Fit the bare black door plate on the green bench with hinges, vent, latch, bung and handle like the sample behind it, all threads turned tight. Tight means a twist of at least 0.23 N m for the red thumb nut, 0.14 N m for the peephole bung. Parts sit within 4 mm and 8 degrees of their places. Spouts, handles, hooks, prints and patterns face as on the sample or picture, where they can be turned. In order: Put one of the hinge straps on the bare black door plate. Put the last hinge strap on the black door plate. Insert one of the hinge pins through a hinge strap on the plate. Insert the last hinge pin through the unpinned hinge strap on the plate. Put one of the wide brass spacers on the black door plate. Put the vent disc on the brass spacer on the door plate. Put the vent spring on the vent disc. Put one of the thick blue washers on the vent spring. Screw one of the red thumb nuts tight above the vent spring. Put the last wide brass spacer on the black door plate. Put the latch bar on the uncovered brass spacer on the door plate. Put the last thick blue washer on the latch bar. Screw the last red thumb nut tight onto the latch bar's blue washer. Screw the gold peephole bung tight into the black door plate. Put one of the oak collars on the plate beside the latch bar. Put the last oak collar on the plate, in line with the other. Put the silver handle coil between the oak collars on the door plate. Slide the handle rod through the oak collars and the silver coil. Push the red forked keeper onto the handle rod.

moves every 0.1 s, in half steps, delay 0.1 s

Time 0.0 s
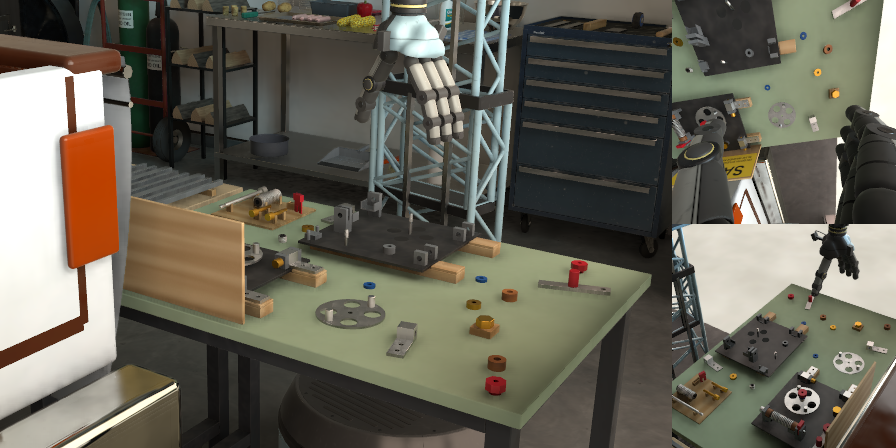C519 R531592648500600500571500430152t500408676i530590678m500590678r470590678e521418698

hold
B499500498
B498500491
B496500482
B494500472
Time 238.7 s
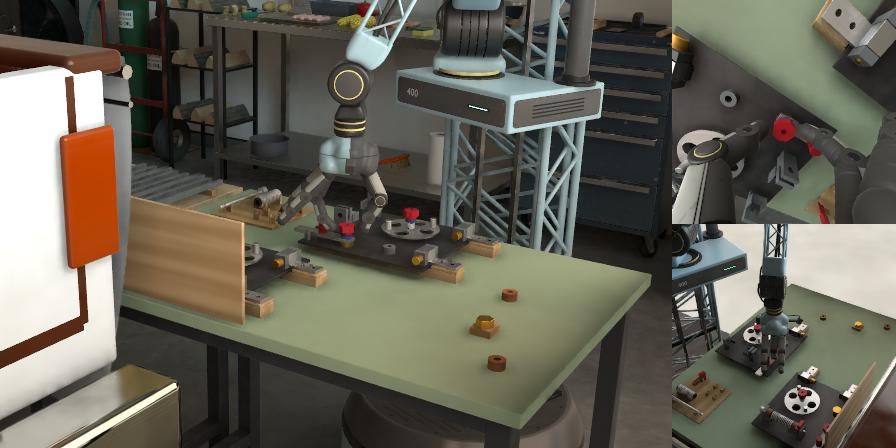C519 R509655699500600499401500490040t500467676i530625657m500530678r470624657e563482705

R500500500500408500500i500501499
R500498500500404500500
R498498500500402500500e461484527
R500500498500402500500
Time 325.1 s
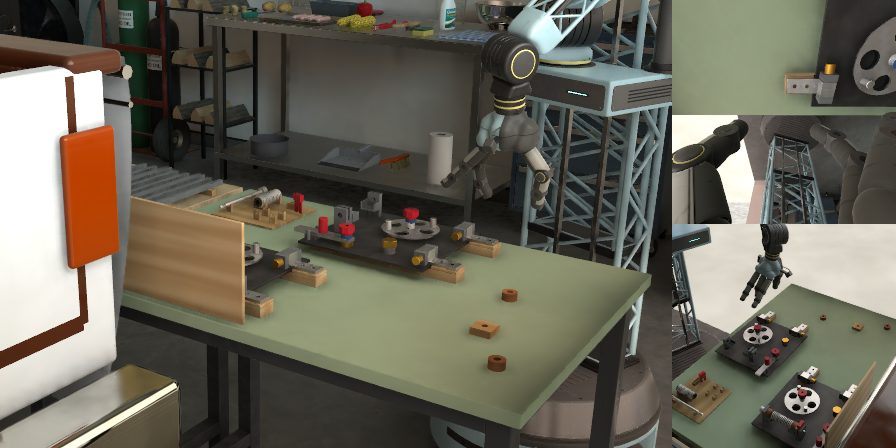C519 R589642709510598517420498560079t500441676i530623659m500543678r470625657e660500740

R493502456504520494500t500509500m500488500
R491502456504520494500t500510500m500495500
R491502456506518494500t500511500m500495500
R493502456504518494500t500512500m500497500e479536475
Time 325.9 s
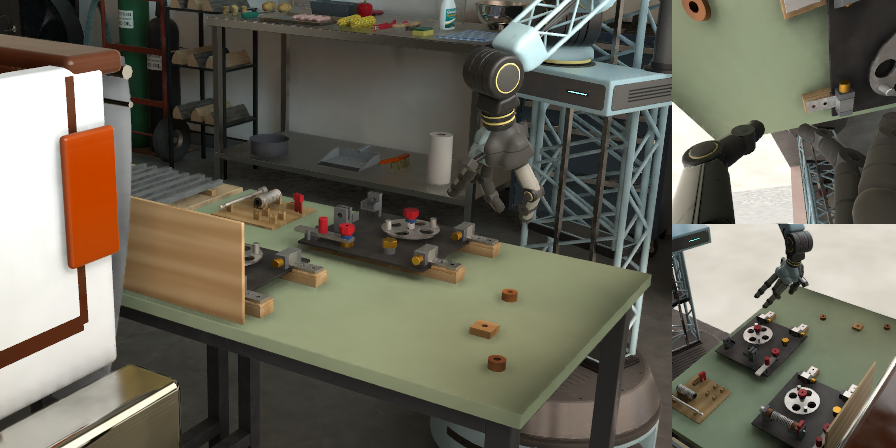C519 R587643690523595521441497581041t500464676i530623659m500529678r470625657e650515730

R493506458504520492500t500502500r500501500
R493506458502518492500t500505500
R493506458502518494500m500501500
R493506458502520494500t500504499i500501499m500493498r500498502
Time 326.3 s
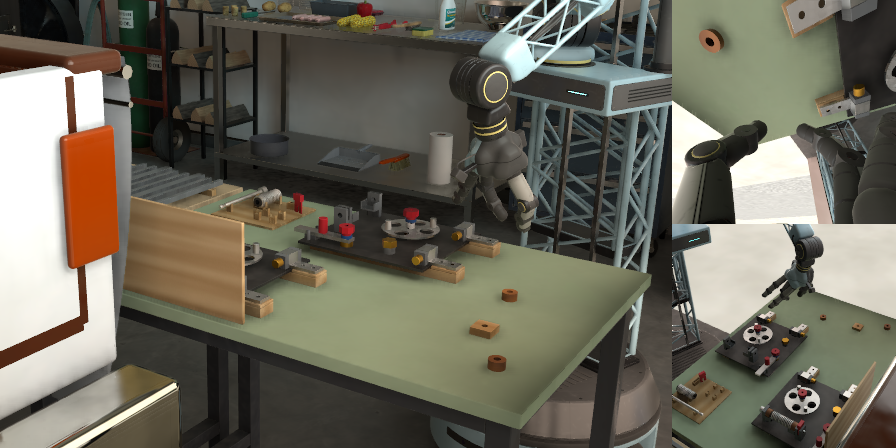C519 R586644680531593520453497588038t500467676i530623659m500528678r470625656e643522727

R493510458502520492500t500501500i500502498m500501500r500500501
R493510458502520492500t500501500
R493510458502520492500e464534489
R493510460502520492500i500503497e464536489
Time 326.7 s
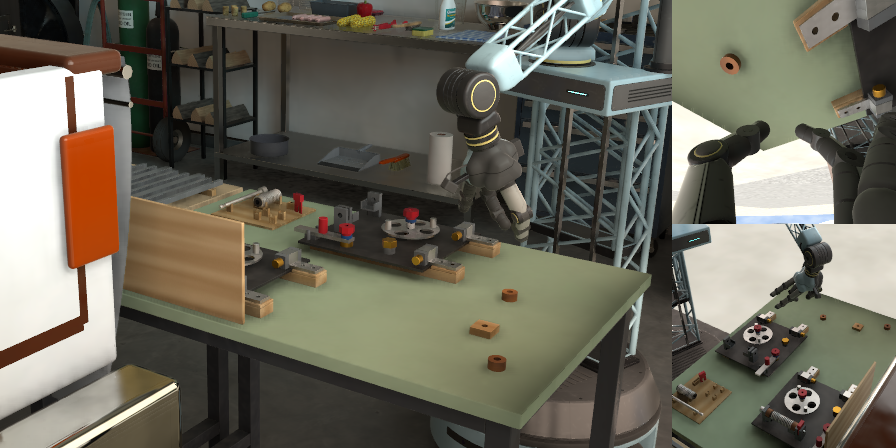C519 R585646671539590518467496594036t500469676i530623659m500527678r470624657e635529724

R493514460500520492500r500501499e462534491
R491514460500520492500r500502498e460532493
R493514462500520490500e462532495
R493516462500520492500
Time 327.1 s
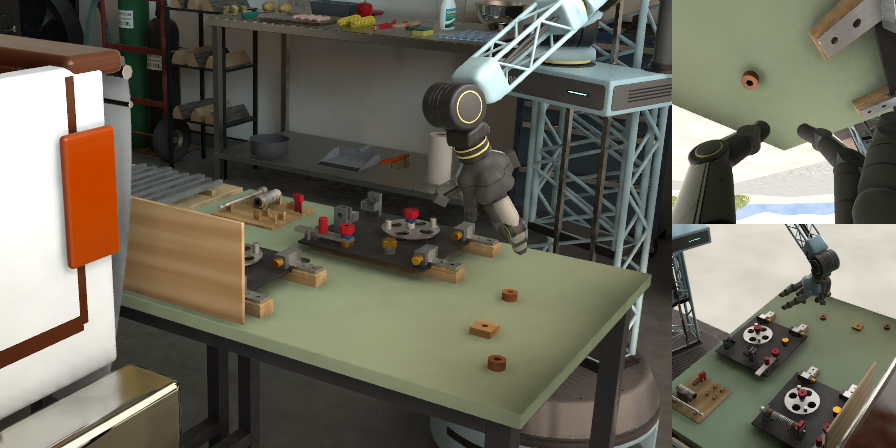C519 R583649661548587512483495598036t500469676i530622659m500528678r470623659e627537723

R493522464500520492500
R493522464500520492500
R495526468498520492500
R495528472498520492500
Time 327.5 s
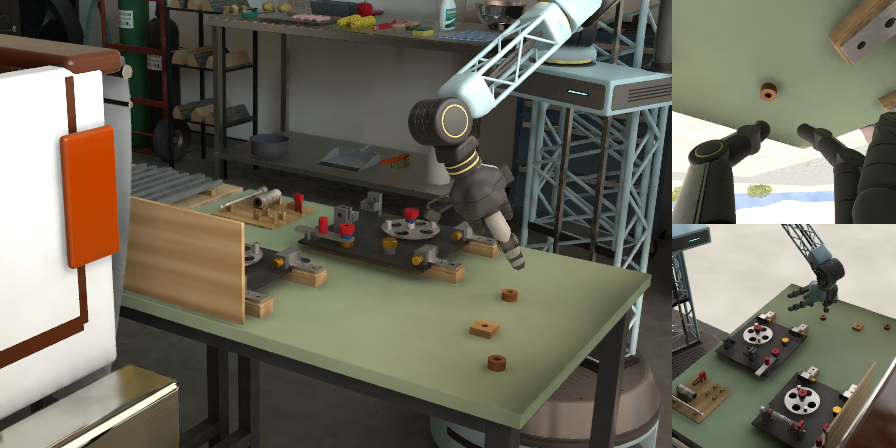C519 R582654654553584507496495600036t500469676i530622659m500528678r470623659e619544722

R496526480498516492500
R496520484498512494500
R498512492500508498500
hold
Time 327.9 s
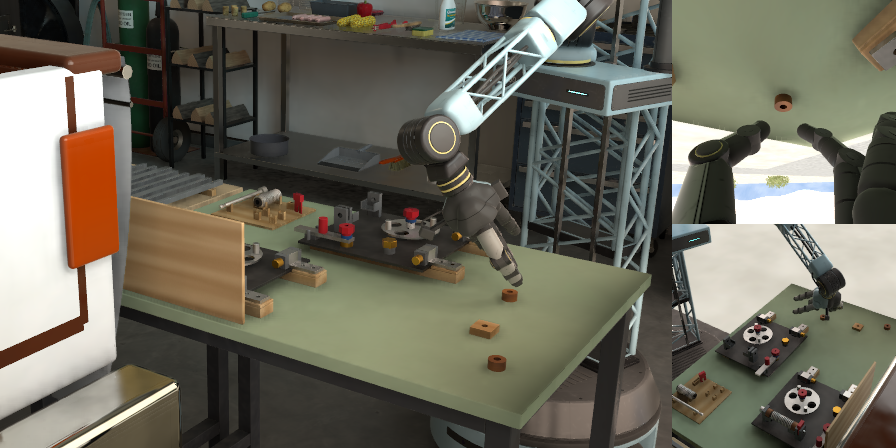C519 R582659649558582501506495600036t500469676i530622659m500528678r470623659e614549722

R500500500
hold
hold
R500506502
R498516502
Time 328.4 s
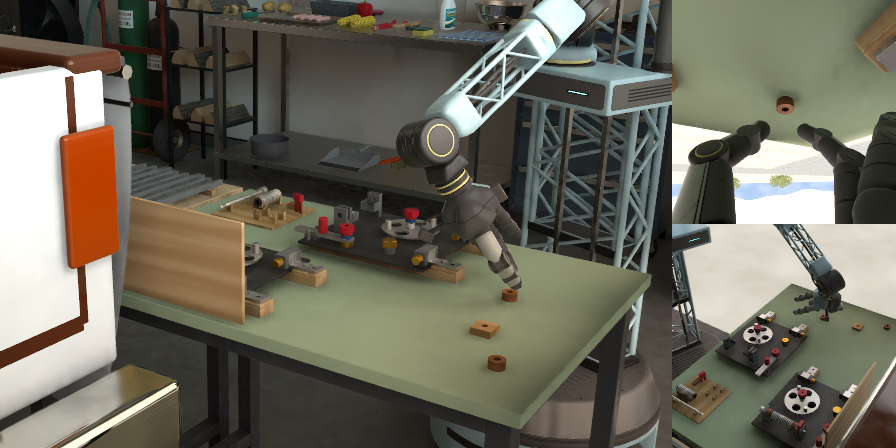C519 R582660649557582500507495600036t500469676i530622659m500528678r470623659e614549722

R498524504
R498526502498502498500
R500526502
R498524502500500500500
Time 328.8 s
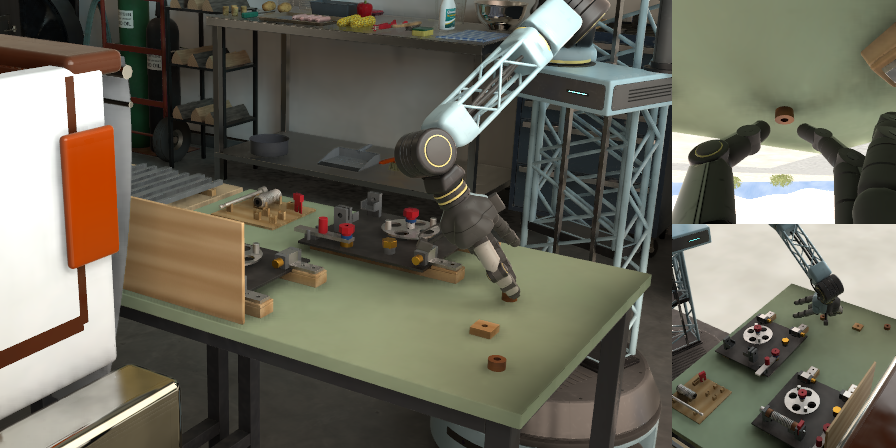C519 R581665649558581499508495600036t500469676i530622659m500528678r470623659e613552722

R500516500e504516498
R500510500
hold
hold
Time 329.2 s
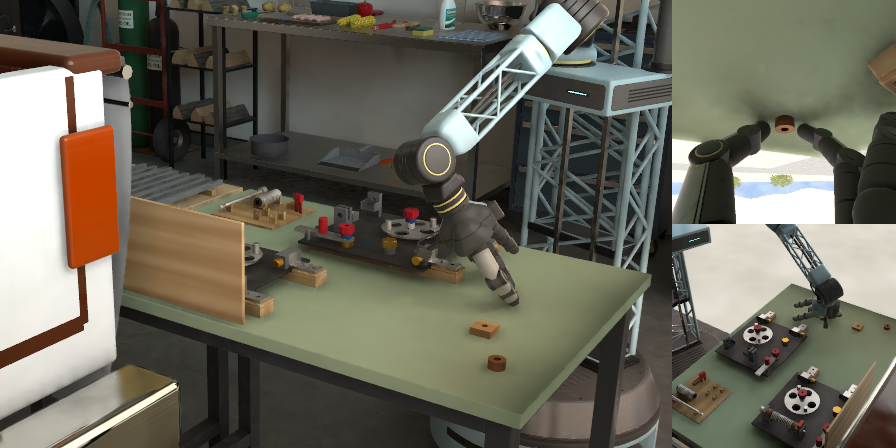C519 R581667649558581499508496600036t500470675i530622659m500528678r470623659e613554722

hold
Rt500500501i500502498m500499500r500502498
Rt500504500m500496500
hold
Rt500504500i500503497m500496500
Rt500504500m500496500
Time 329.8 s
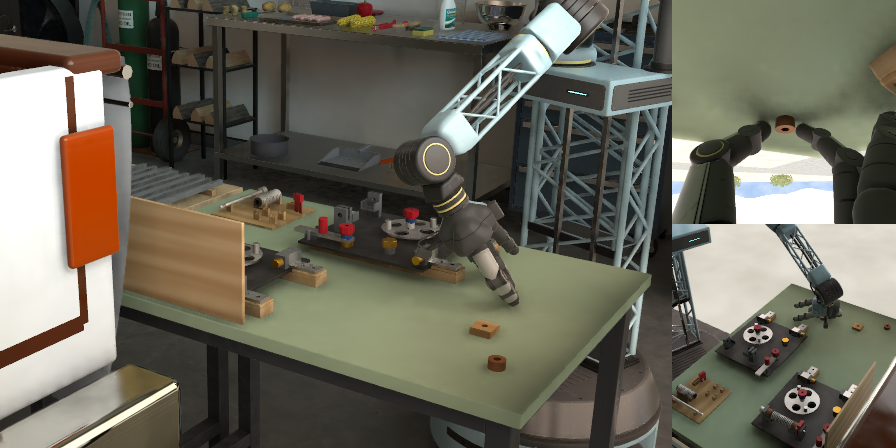C519 R581667649558581499508496600031t500471676i530621660m500525678r470622660e613554722

Rt500504500m500496500
Rt500505500m500496500
Rm500496500
Rt500501500m500498500
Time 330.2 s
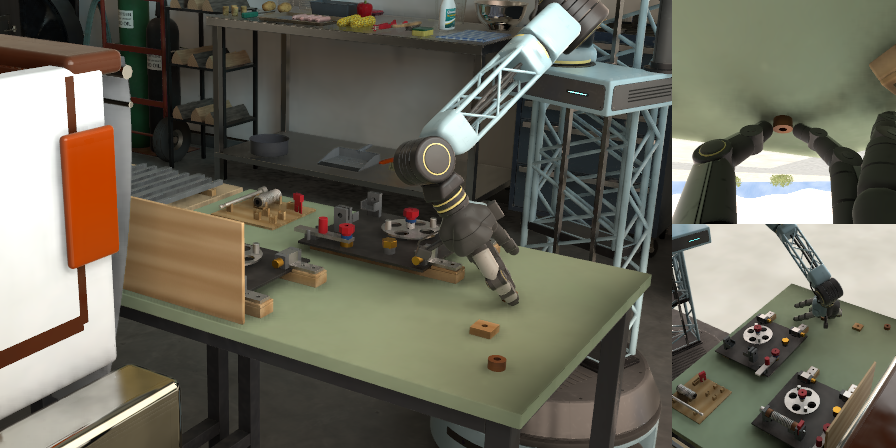C519 R581667649558581499508496600025t500473676i530621661m500522678r470622660e613554722

Rt500505498i500502498m500493497r500501499
Rt500508497i500498502m500488495r500497503
Rt500510497i500494505m500486495r500493506
Rt500510497i500492506r500491507
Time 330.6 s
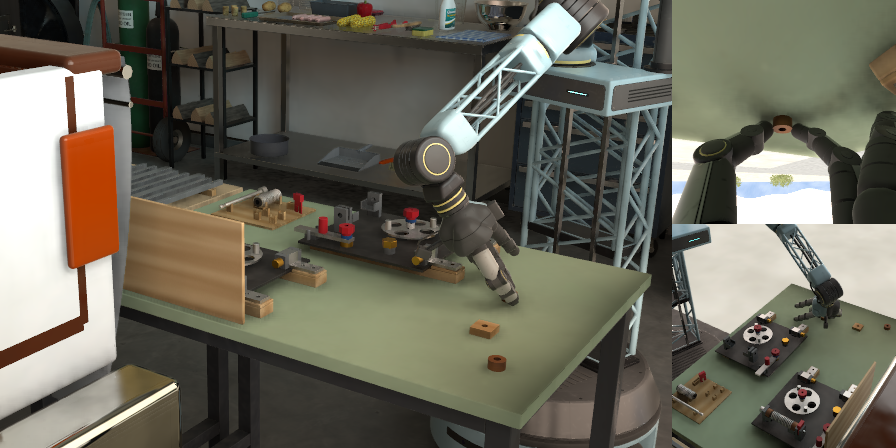C519 R581667649558581499508496600023t500474676i530618663m500520677r470619662e613554722

Ri500492506r500492506
Ri500494504r500493505
Ri500495504r500495503
Ri500495503r500495503
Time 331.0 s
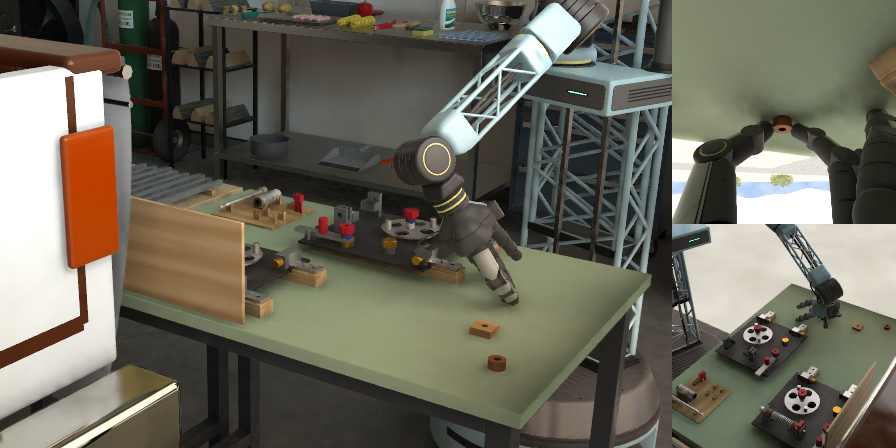C519 R581667649558581499508496600022t500474676i530610669m500519677r470608670e613554722

Ri500494503r500496503
R500498502i500495503r500495503
R500492502i500493504r500496502
R500478502500498502500i500492504r500500499
R498462506500496506500t500508498i500494503m500490497r500499501
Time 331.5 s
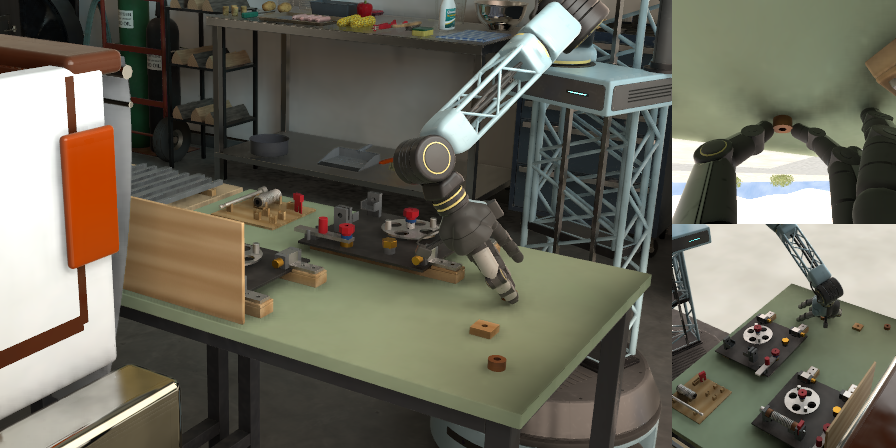C519 R581665650558582500507495600022t500474676i530603673m500520677r470603673e614553722

R490450514500492512500t500505499i500495502m500494498r500496502
R481446522500488518500t500504499i500497501m500495499r500497501e540454499
R473448533501484524500i500499500m500494498r500503498
R469454541501480528500t500505498m500492497r500500499
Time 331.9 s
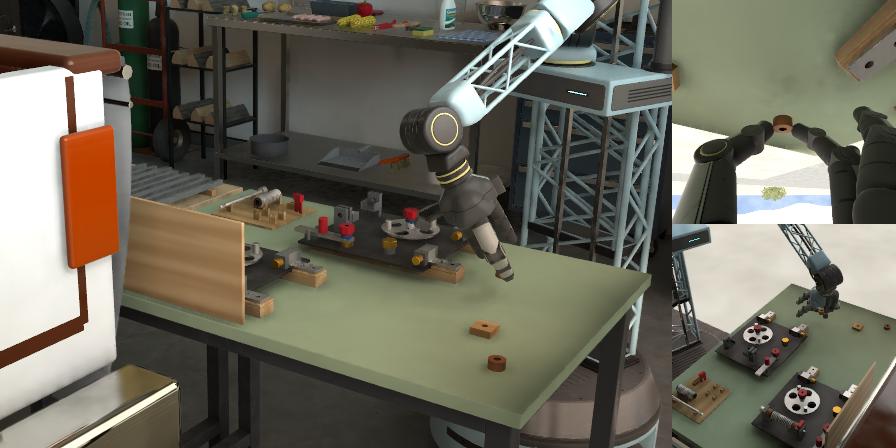C519 R577654654547588504499496600023t500474676i530598675m500521678r470602673e622542722

R461462549499478532500t500506498i500499501m500490497r500497501
R457468553497478532500t500507497i500497501m500489496r500496502
R457472555495478532500t500508498i500497502m500488496r500495502e562456507
R455478555495478532500t500509497m500487495r500495502
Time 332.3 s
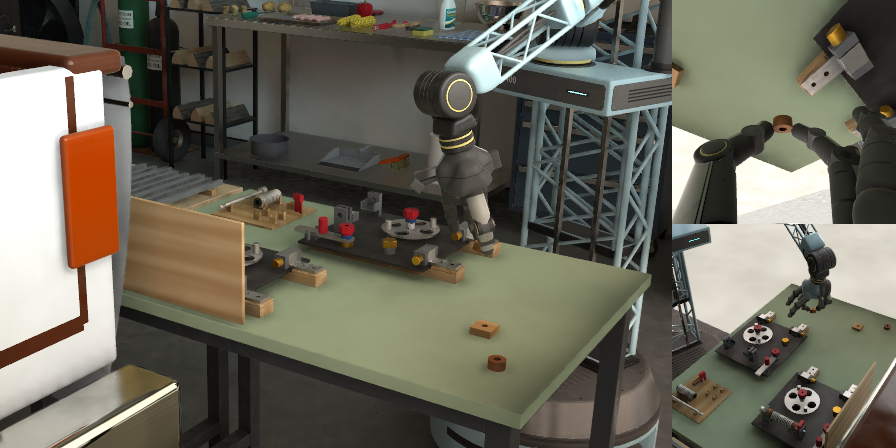C519 R567647665525597506484498599022t500474675i530596675m500520678r470599674e634530724

R455482557495478534500i500499501
R455484559493478534500t500509497m500486495
R455488561491478532500i500499500e556464515
R453490559491480532500
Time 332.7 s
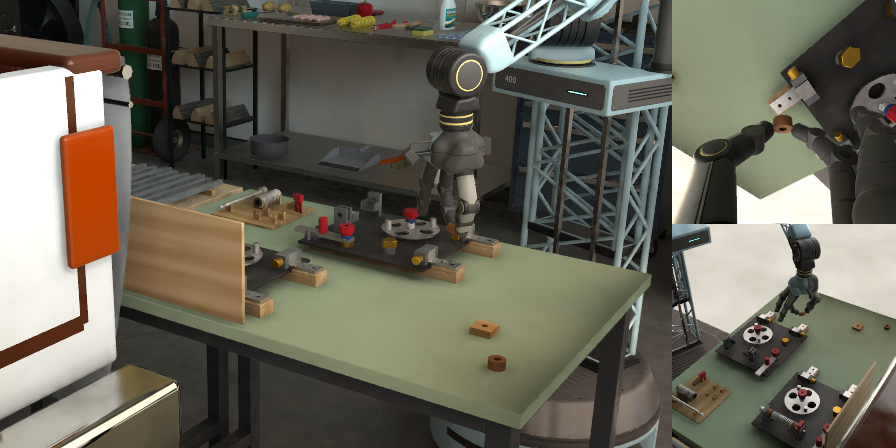C519 R557644677501600502468499595022t500475675i530595676m500520678r470595676e646521727

R453492559489480532500
R453492561487478530500
R453494561487478530500e509450526
R453498559487480530500e495448528
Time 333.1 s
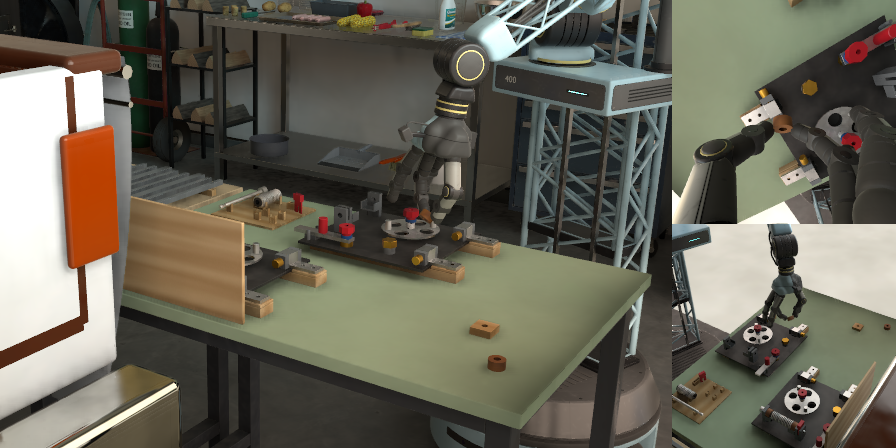C519 R546642690480598490454499589022t500475675i530595676m500520678r470595676e650511733

R461500551487484524500e475446529
R465500545488486520500e457442533
R469500541490488518500e435434542
R475500535492490514500e431440542
